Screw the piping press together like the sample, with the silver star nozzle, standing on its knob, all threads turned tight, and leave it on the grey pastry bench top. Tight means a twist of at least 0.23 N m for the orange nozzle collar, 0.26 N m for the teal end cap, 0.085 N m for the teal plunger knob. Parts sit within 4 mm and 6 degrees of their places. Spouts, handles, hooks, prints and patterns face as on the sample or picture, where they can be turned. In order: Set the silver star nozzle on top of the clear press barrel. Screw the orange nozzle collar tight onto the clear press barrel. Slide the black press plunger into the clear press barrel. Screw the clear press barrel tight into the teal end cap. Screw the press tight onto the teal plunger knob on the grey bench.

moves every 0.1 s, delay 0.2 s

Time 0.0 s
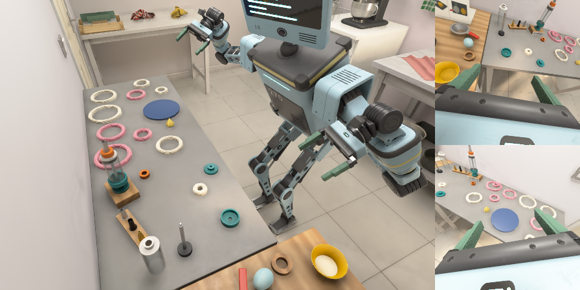C541 R460607552439545435421464550110e509644630 L564625378420555478470494595110e653658391

hold
R500498500 L500498500
R500493500e498495498 L500493500e498495500
R501486501e498490497 L500486500e497489500
R501480501500500501500e499484498 L500480500e498483500
R500475500e499478499 L501476501500500501500e499478499
R501470500e497472500 L501470501e499474497
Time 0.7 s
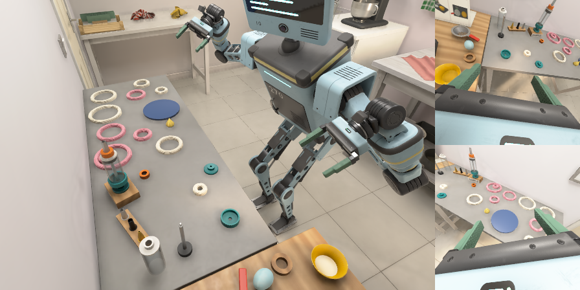C541 R461602552439545435421464550110e508642630 L564621378419555478470494595110e653656390

R501471501500500500500e499473500 L500472500e499474497
R501474501e501476501 L500474500499500500500e499475499
R500477500499500500500e502478500 L500477500e500477501
R501477500e503479500 L501477500e501478502
R501476500500500501500e503477501 L501477501e501477502
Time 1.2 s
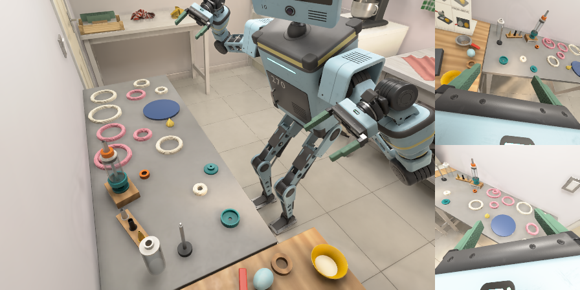C541 R461587552438544435421464550110e508628629 L564606378419554478470495595110e652642389

R501477501e503477501 L500477501500500501500e502477502
R500479501e504479501 L500479500e502479502
R500481500e504480501 L500481500e502480503
R500480500e505479501 L501481500e503479503
R500481500e506479502 L500481500e503478503
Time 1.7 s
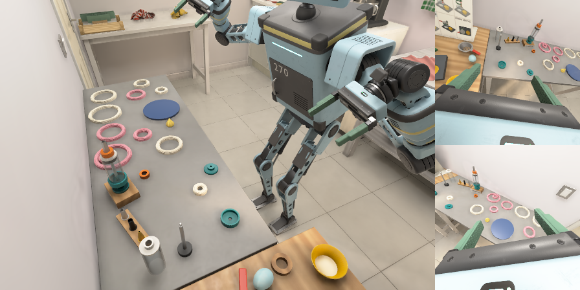C541 R461575553438543434422463550110e509615630 L565594378418553478470494595110e653630390

R500482500e507478503 L500482500e504478503
R499486500500500499500e508480503 L499486500500500499500e505479504
R498494499501500498500e509484503 L498494500501500498500e506483506
R496501498 L498500499e504491504
L499504499501500499500
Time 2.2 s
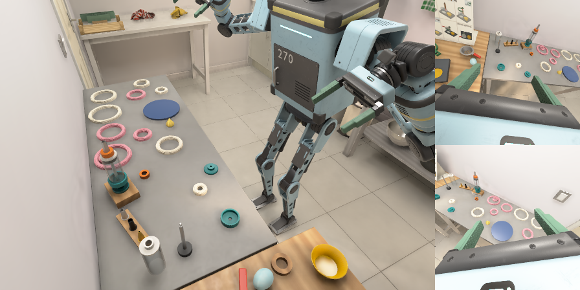C541 R461565553438543434421464550110e512604631 L565584378419554478470494595110e655619392

hold
hold
hold
L500498500
B501502500
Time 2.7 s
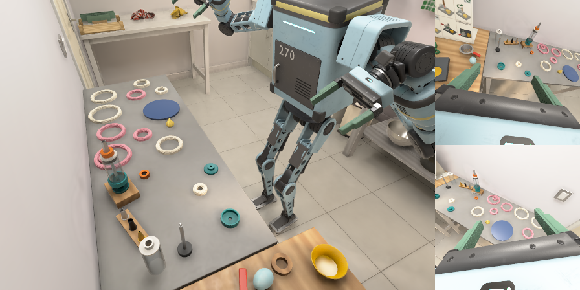C541 R460567552439545435421464550110e514602631 L564586378420555479470494595110e656617393

B504505500
B507509500
B511514500
B514519500
B516523501
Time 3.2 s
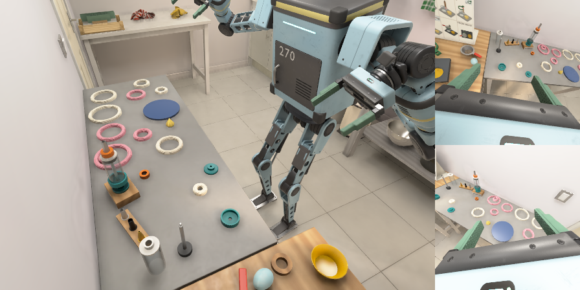C541 R460567549439544435421464550110e513602629 L564585375419555478470494595110e655616391

B519526501
B521528500
B523531500
B525534501
B527536501
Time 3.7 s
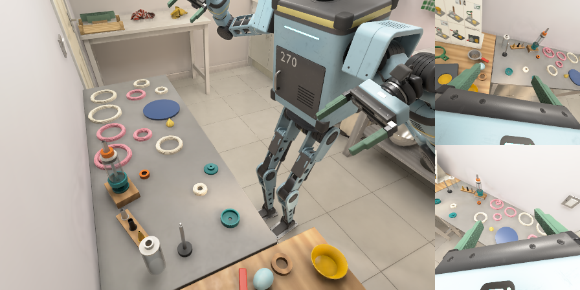C541 R458566532439544435421464550110e512602613 L562585358419555478470494595110e654616375

B528537500
B528538500
B528538501
B528538501
B528537500
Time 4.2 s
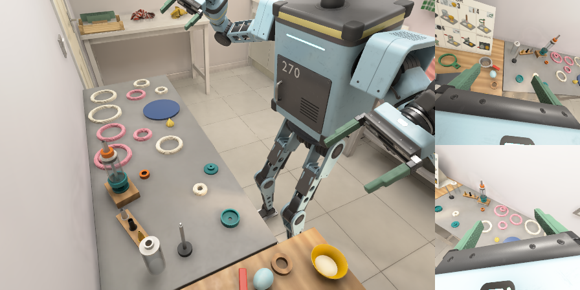C541 R455566507439544435421464550110e509602589 L559585333420555478470494595110e651616351

R500500500 L500500500 B527536500
B525534501
B524532501
B522529500
B520526500
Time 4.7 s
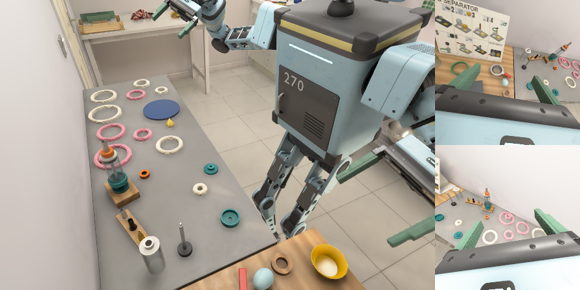C541 R452566482439545434421464549110e505602564 L557585308420555478470494595110e649616327

B517523500
B514520501
B511515501
B508511500
B505507500
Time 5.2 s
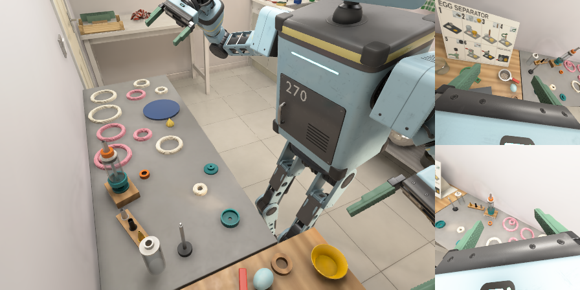C541 R450566466439545434421464549110e503602547 L555585293420555478469493595110e647616310

hold
hold
hold
hold
hold
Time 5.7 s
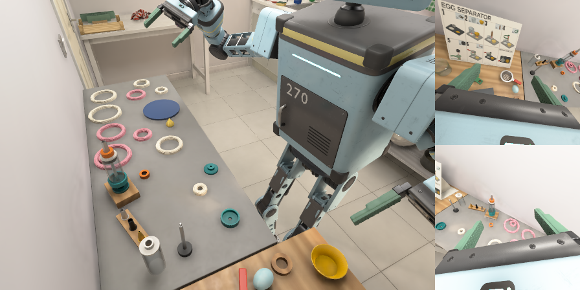C541 R450566463439544434421464549110e503602543 L555585290420555478469494595110e647616306

R500501498 L499501499500500500464
R499504495500501499500 L495504502500501500500
R498508491501501497500 L489509505500503500500
R496515481501502494500 L478517508500506501500
R494521474501503492500 L471524510500507502500
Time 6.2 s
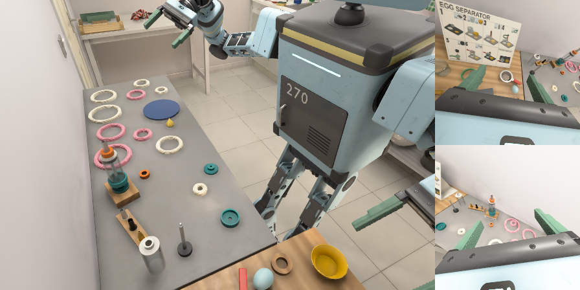C541 R450568462439545435421465550110e503602543 L554586290419555479471494595081e646617306

R495519477501503494500 L475521509500506501500
R497513484501502496500 L482514507500504501500
R498511488501502496500e503466508 L486511506500504501500
R496511490501503496500e494490498 L487511506500504501500
R497510488500502496500e483515483 L487511505500503501500
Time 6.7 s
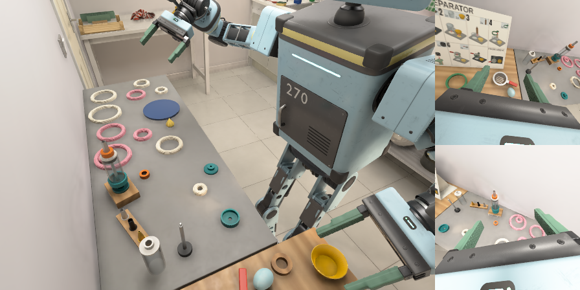C541 R448576451442553439420472553110e502589546 L541596295417554487480493598074e644620307

R496512483500501495500e479519479 L483513506500504501500
R494519476502504493500e473520469 L474520509499506502500
R493528467503506491500 L465529513500509502500
R492530461503506490500 L459533515500510503500
R491533460503506490500 L458535515500510503500
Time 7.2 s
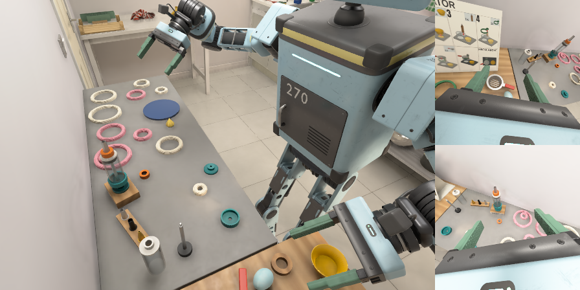C541 R446585441444561443420480557110e493592538 L531605299415552495490493599074e640623308

R492531461503506490500 L459534516499510503500
R492531462503507490500 L459533517499510503500
R492531462503507490500 L459533516500510504500
R492532461503507490500 L459534515500510504500
R492531461503508491500 L459534515499510504500
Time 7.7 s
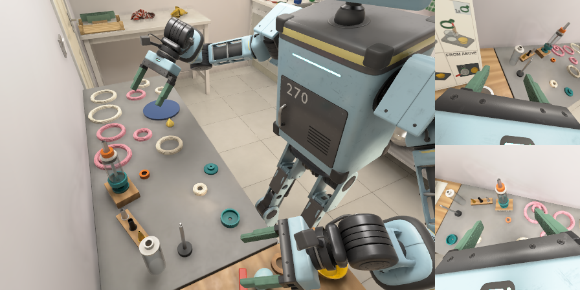C541 R441602420451574454425491565110e480603511 L508623306413548510509494599074e626632311

R492530462503508491500 L460533516499510504500
R493528466503507492500 L460533516500510504500e465512516
R493525470503506493500 L459534516500510504500
R495518478502505495500 L459534516500509504500
R497510487501503497500 L460532515499509505500
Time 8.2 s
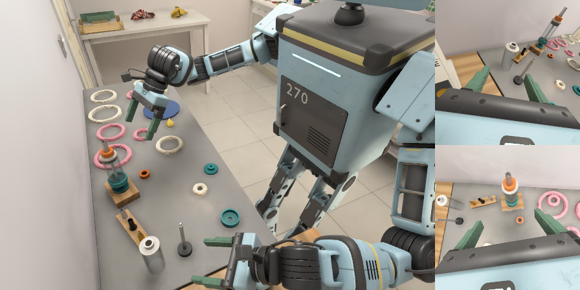C541 R437619400459584465433499575110e476608487 L486641314413541527528496596074e608639318

R499504495 L463530515499508504500
L467527513500507504500
R500500500 L476520510500506503500
L485513506
L494506502500501501500
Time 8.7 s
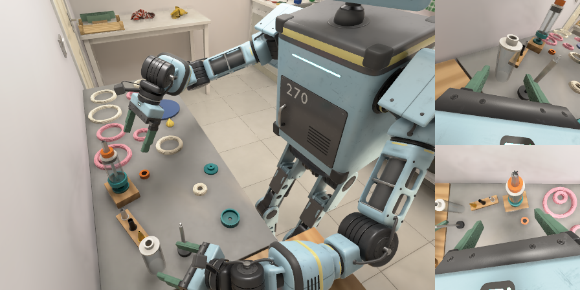C541 R436623395462587468436500577110e476608479 L466658321415535540542499591074e587639327

L499502500
hold
L500499500
L499500500
L494503500499500499500
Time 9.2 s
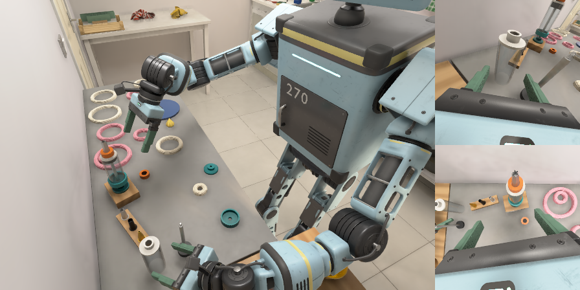C541 R436623395462587468436500577110e476609479 L464660322415534541544500590074e582638329

L488505501
L482508505
L479509508
L482507508
L488504506
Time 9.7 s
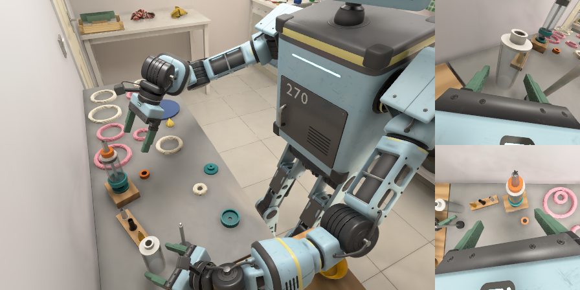C541 R436623395462587468436500577110e476609479 L458663324416535541544500590074e576636331

L495503503500500500500
hold
hold
hold
R500500500500500500460 L500500500500500500467
R500500500500500500460
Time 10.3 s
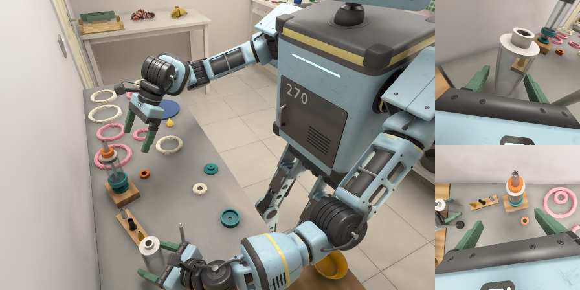C541 R436623395462587468436500577110e476609479 L454664326416535541544500590074e570633334

R500500500500500500460
R500500500500500500460
R500500500500500500463
hold
hold
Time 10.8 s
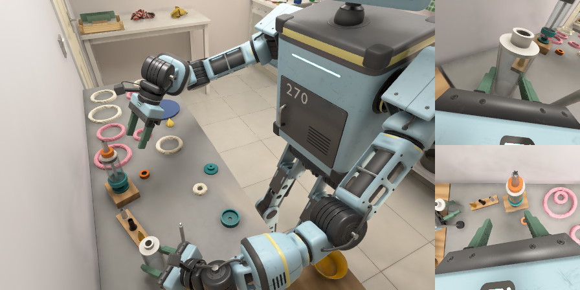C541 R436623395462587468436500577063e476609479 L454664326416535541544500590048e570633334

hold
R503499501 L500497500
R509497504 L500493500
R519493508500501500500 L500487500
R532489512 L500481500
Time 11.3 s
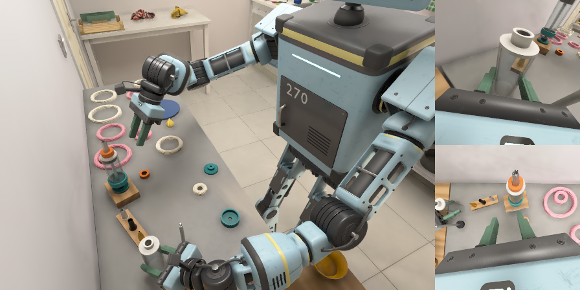C541 R437622395462587468436500577040e476609479 L454663326416535541544500590047e570633334

R538487506500501500500e497492508 L500479500
R536487492500502499500e493481496 L500483500
R523492475501503499500e493480479 L500490500
R504502459
R488515455500501500500
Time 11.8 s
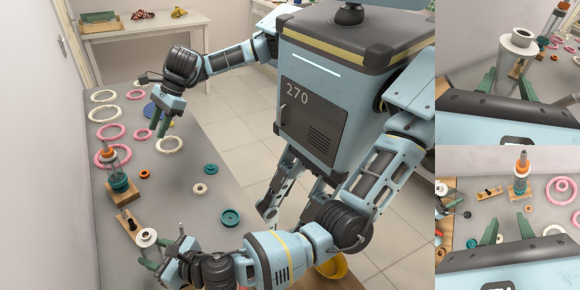C541 R454616396461586469438500579040e475605482 L454655326416535541544500590047e572632331

R480528462500501500500
R476538472499502500500 L500499500
R475544479
R475546482500501501500
R474546482500501501500
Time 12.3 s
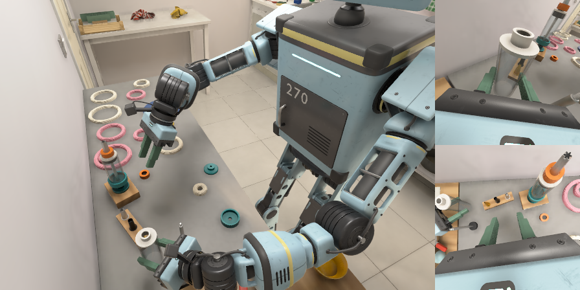C541 R446629376460587471441500581040e477605466 L454654326416535541544500590047e572633331

R475545482
R477542484499501500500
R481534487499502501500
R486523491
R492513495
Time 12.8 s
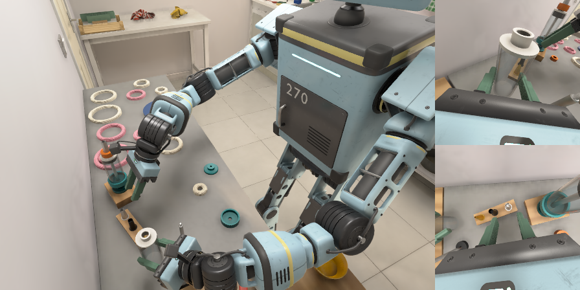C541 R434652367460587471443500582040e481610456 L454654326416535541544500590047e572632330

R497505499
hold
hold
hold
R498505499500500500496
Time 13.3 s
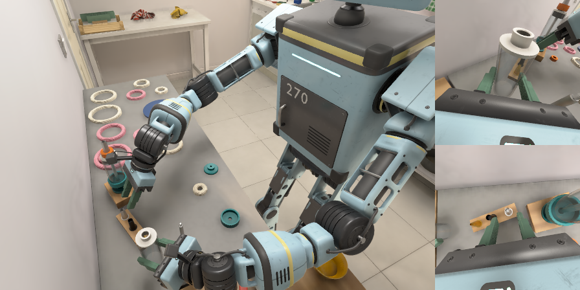C541 R432657365459586471443500582040e483611452 L454654326416535541544500590047e572632330

R496510498
R493516496
R491520494
R491520494
R492517495
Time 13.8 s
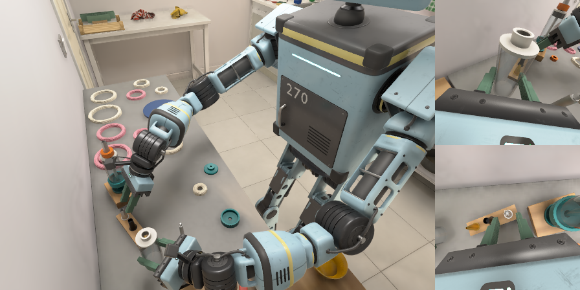C541 R429663364459587472443500582036e485611450 L454654326416535541544500590047e572632331

R493512496
R495509497
R497504498
hold
hold
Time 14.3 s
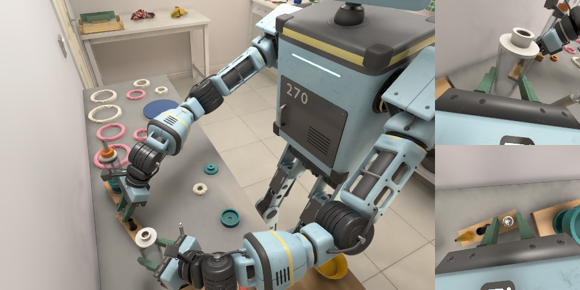C541 R426670361459587472443500582036e488610442 L454654326416535541544500590047e572632331

hold
R500500500500500500476
hold
hold
hold
R500499500
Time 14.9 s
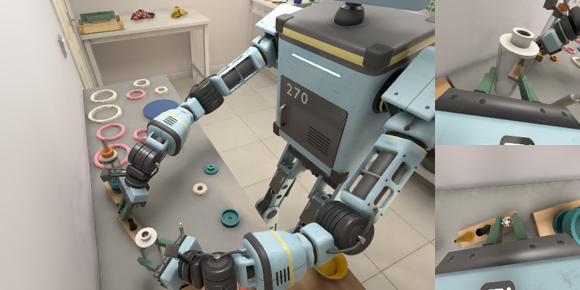C541 R426670361459587471443500582017e489610442 L454654326416535541544500590047e572632331

R500494500
R500487500
R502478499
R505472496500499500500
R513469489501495499500
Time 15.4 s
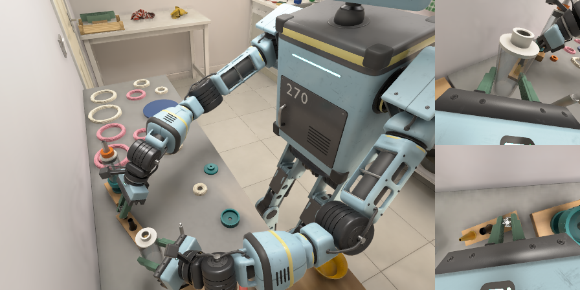C541 R426666361459587471443500582016e488610443 L454654326416535541544500590047e572632331

R522469481501490499500
R528467474501487499500
R530466472501486499500
R531465471501486500500
R532466472500486500500
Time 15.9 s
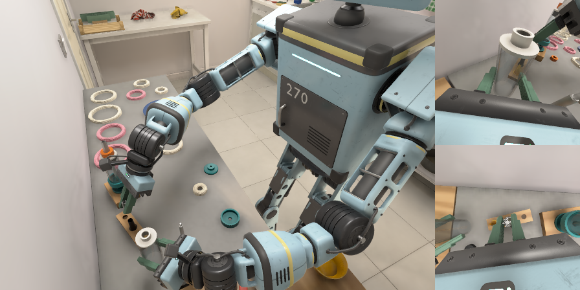C541 R436649352465587466431500573016e486604442 L454654326416535541544500590047e572632330

R532465472500486500500
R531465472500486500500
R529468474500487500500
R525472476499488500500
R518479483499491500500
